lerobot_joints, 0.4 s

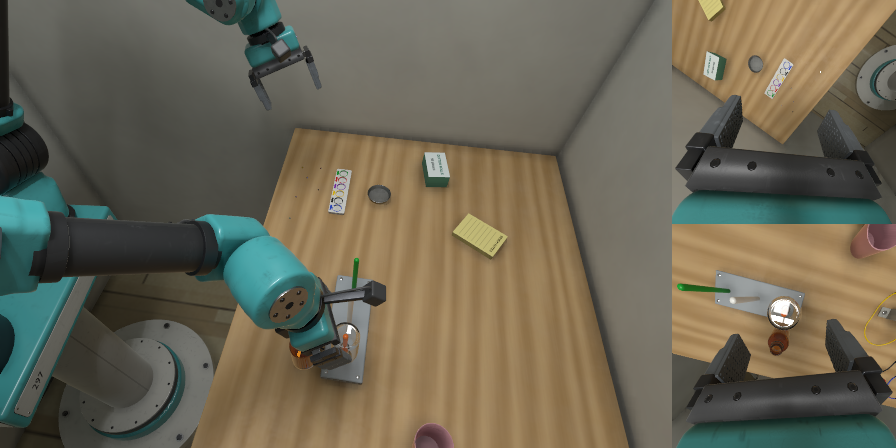R joints -16 38 99 -36 32 -155, 709 -115 192, 34 11 -93, 30 -95 0, 94. L joints -3 16 102 -11 41 110, 614 313 313, 36 -22 -91, -91 -28 -30, 94. Camera 726 -351 780, -2 60 -80, 100 4 1
{"right_j1.pos": -16.4, "right_j2.pos": 38.5, "right_j3.pos": 98.9, "right_j4.pos": -36.0, "right_j5.pos": 31.6, "right_j6.pos": -155.4, "right_grip.pos": 100, "left_j1.pos": -3.0, "left_j2.pos": 16.4, "left_j3.pos": 102.1, "left_j4.pos": -10.5, "left_j5.pos": 41.0, "left_j6.pos": 109.9, "left_grip.pos": 100}

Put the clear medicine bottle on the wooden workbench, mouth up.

{"right_j1.pos": -14.6, "right_j2.pos": 43.7, "right_j3.pos": 97.8, "right_j4.pos": -40.0, "right_j5.pos": 27.7, "right_j6.pos": -152.3, "right_grip.pos": 100, "left_j1.pos": -3.0, "left_j2.pos": 16.4, "left_j3.pos": 102.1, "left_j4.pos": -10.6, "left_j5.pos": 41.0, "left_j6.pos": 109.9, "left_grip.pos": 100}
